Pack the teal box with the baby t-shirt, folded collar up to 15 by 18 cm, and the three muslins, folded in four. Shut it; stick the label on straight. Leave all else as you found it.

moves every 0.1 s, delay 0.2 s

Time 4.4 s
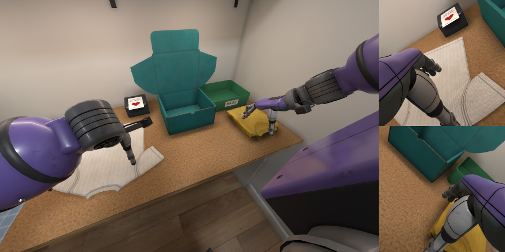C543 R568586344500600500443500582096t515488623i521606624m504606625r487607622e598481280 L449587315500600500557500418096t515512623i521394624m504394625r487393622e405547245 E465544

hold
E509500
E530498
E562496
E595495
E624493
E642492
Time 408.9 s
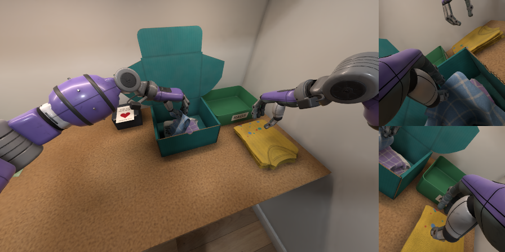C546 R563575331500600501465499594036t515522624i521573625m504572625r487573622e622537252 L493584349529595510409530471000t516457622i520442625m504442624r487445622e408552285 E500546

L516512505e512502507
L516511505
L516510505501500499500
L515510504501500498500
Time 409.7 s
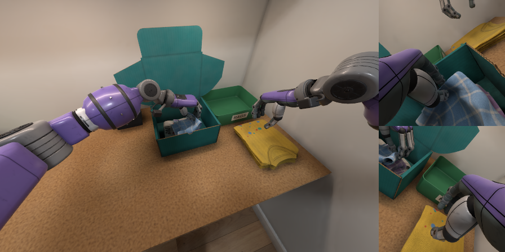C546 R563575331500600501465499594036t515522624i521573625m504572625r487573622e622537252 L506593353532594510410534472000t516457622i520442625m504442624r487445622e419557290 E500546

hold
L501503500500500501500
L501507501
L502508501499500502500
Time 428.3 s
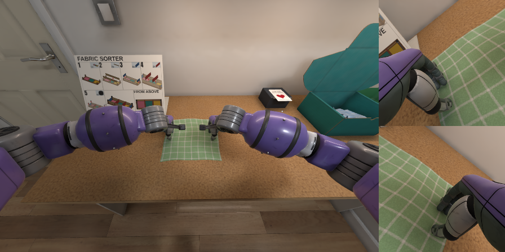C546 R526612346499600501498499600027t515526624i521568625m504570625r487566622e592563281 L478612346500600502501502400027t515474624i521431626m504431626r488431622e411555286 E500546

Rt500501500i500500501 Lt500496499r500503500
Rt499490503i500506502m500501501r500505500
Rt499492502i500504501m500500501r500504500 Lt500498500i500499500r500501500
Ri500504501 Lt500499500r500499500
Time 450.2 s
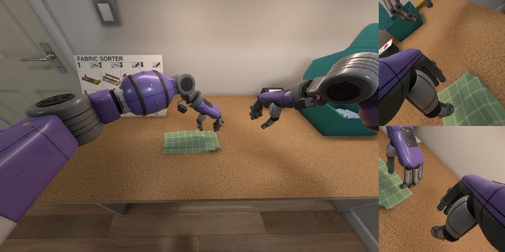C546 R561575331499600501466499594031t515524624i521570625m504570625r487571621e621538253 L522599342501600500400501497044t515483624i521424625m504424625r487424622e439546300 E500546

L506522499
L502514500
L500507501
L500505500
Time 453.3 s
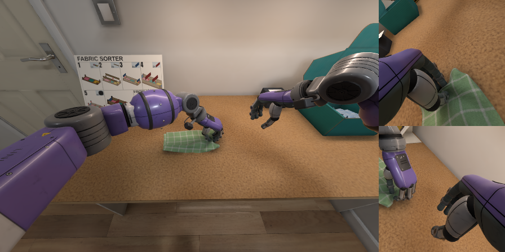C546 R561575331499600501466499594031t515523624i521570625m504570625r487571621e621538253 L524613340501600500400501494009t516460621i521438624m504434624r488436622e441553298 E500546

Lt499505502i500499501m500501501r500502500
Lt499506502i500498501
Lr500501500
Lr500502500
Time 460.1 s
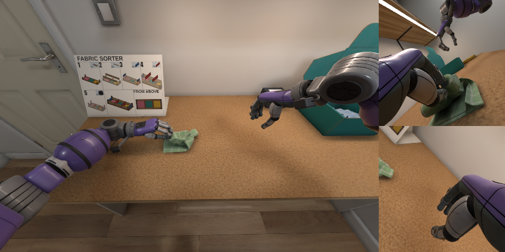C546 R561575331499600501466499594031t515523624i521570625m504570625r487571621e621538253 L478605337574567508434575493000t515455622i521443625m504444624r488447622e406577267 E500546

L501499500t500513502i500496500m500493501r500491500
Lt500511502i500497500m500496501r500494500
L501499501t500512502i500492501m500493501r500492500
L501499501t500504501i500497501m500497501r500496500
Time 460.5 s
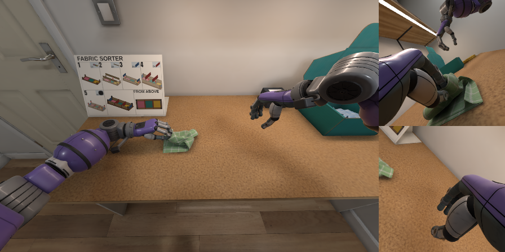C546 R561575331499600501466499594031t515524624i521570625m504570625r487571621e621538253 L478606337574567508434575493003t515460623i521443624m504442624r488443622e406577267 E500546

L502498500t500507500i500493500m500492500r500492500
Lt500506500i500494500r500494500
L501499500
L499499500t500501500i500499500m500499500r500499500
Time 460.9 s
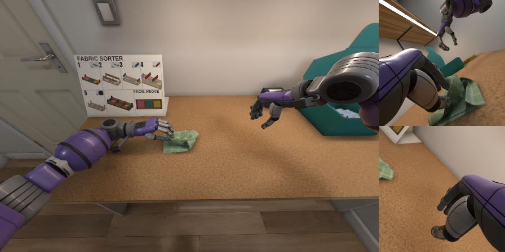C546 R561575331499600501466499594031t515524624i521570625m504570625r487571621e621538253 L478605337574567508434575493020t515471625i521436626m504435626r488435622e406577267 E500546

L491498499t500504500i500497500m500496500r500496500
L483496498500500501500i500497500
L484492499499499504500e491495494
L492487500499499508500e490491496
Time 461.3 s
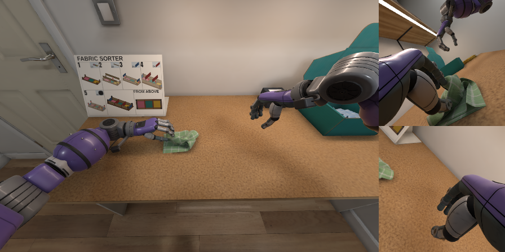C546 R561575331499600501466499594031t515524624i521570625m504570625r487571621e621538253 L477604337574567508434575493030t515476625i521431625m504430625r488430622e405576266 E500546

L499483500498498513500
L502480501498498516500
L503480501498497516500
L504481502498497516500
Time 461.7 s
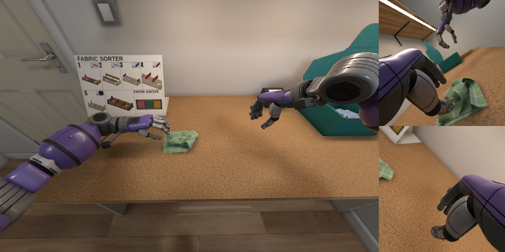C546 R561576331499600501466499594031t515524624i521570625m504570625r487571621e621538253 L473600336566575508426566491036t515479625i521428625m504427625r488427622e401572265 E500546

L510483503497496516500
L516484506497496516500
L524485508497495515500
L531487511497495515500
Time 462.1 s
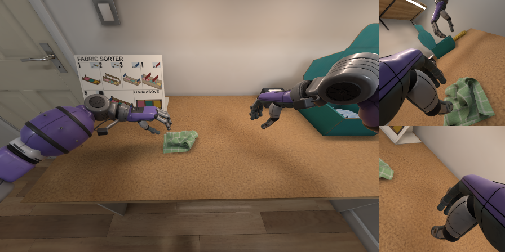C546 R561576331499600501466499594031t515524624i521570625m504570625r487571621e621538253 L474593337546589507413546485036t515479625i521428625m504427625r488427622e397562269 E500546

L535489512497495515500e523478533
L535492512497495515500
L533496512497494513500
L531500511497494510500
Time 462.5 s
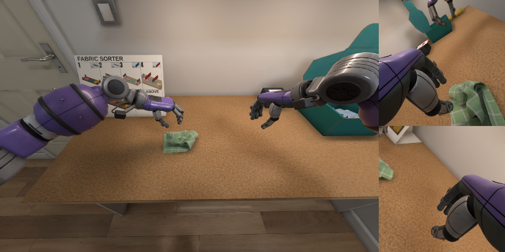C546 R561576331499600501466499594031t515524624i521570625m504570625r487571621e621538253 L486588341524597505406525477036t515479625i521428625m504427625r488427622e403553280 E500546

L530503511497495508500
L529504510498495507500
L524504508499496505500
L516504506499497503500
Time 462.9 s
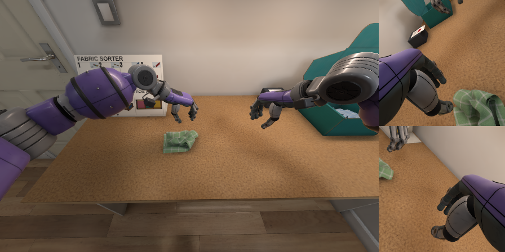C546 R561575331499600501466499594031t515524624i521570625m504570625r487571621e621538253 L498587346508600502405508469036t515479625i521428625m504427625r488427622e416548291 E500546

L508503503
L503501501
L500500500501500500500
hold
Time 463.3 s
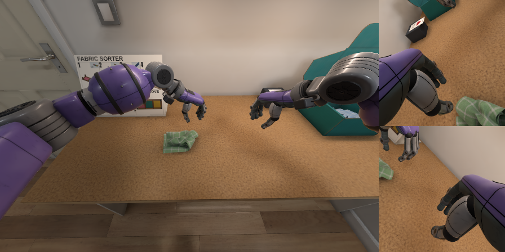C546 R561575331499600501466499594031t515524624i521570625m504570625r487571621e621538253 L505589349502600500407502464036t515479625i521428625m504427625r488427622e424547295 E500546

hold
R492503503500498500500t500499500m500501500 L492497497500497500500
R484507506500497500500 L483493494500493500500
R475510509500495500500 L475490492500489500500e474491490
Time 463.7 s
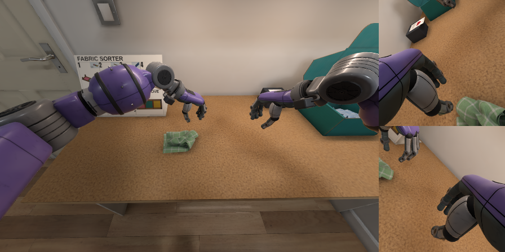C546 R561575331499600501466499594031t515524624i521570625m504570625r487571621e621538253 L505589349502600501407503464036t515479625i521428625m504427625r488427622e424547295 E500546

R470512511500494500500 L471489490499487500500e470489487
R468513511500493500500e485509525 L468490489499486500500
R468513511501494500500e484508524 L467491490500486500500
R468513510501494500500 L468492490500486500500
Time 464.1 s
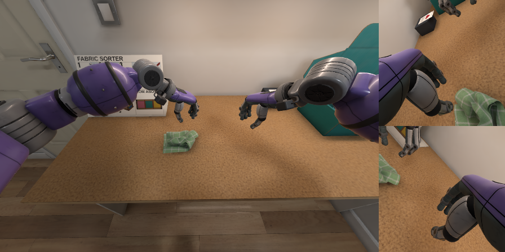C546 R551579334499600501459499591033t515523624i521570625m504571625r487571621e617541261 L496585346502600501413502452036t515479625i521428625m504427625r488427622e414544291 E500546

R468514509500494500500 L468494490499486501500
R468513510500495500500 L468497491499487501500
R465514509500496500500 L467499491500487500500
R465514509501496500500 L467500492500489500500
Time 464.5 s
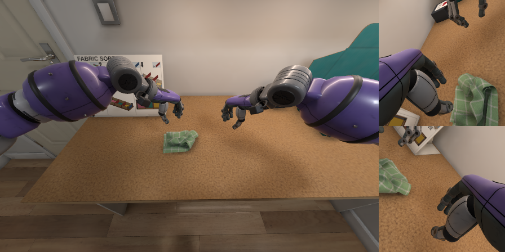C546 R538585338499600501451499587033t515523624i521570625m504571625r487571621e610546271 L483582341502600501424502434036t515479625i521428625m504427625r488427622e402542283 E500546

R464514508501495500500 L466500492500490500500
R465514508500495500500 L466501492499490500500
R468514508500496500500e476507517 L467502492499490500500
R470516508500496500500e477506515 L466503492500491500500
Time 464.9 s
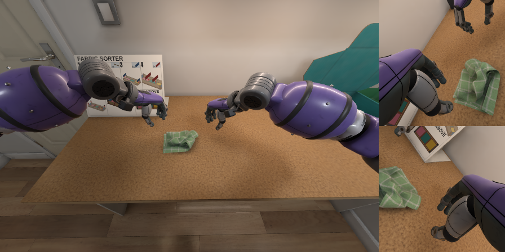C546 R523591342499600501445498584033t515523624i521570625m504571625r487571621e600551280 L468582338501600502437502423036t515479625i521428625m504427625r488427622e392541273 E500546

R472518507500496500500 L466504492500491500500
R477522506500497500500 L467505493500491500500
R482524505501498500500 L467506493500491501500
R488522504 L473506495500492501500
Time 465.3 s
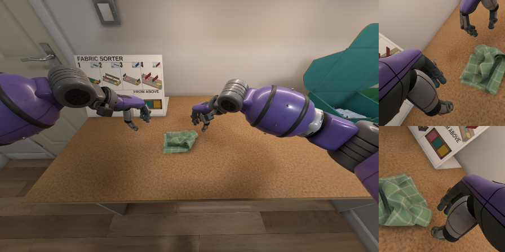C546 R510598345499600500440499580033t515523624i521570625m504571625r487571621e589554287 L454583334502600502448502414036t515479625i521428625m504427625r488427622e385540263 E500546

R493517502 L482505496499495500500
R496510501 L491502498499497500500
hold
L500500500
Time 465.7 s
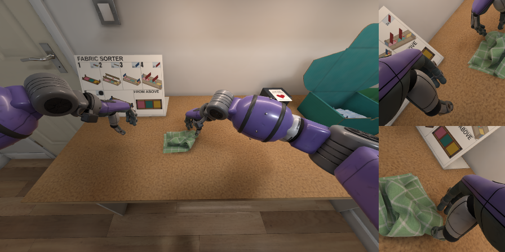C546 R504607347499600501439499579033t515523624i521570625m504571625r487571621e584559288 L443585332501600502458502409036t515479625i521428625m504427625r488427622e381539254 E500546

hold
hold
R501502500
R500504500
R500506500
